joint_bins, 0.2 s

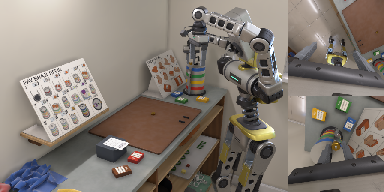R joints 74 131 -66 93 101 -101 -110, 99 -636 257, 0 0 -100, 97 -25 0, 34. L joints 158 13 -130 67 -26 106 -141, 389 109 507, 0 0 -100, 0 -100 0, 110. Torso joints 478. Base. Camera 1001 1452 928, -24 -89 -38, -97 26 0

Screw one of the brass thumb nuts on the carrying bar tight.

129 128 128 128 127 127 100 79 128 128 128 128 128 128 128 255 128 128 128 128
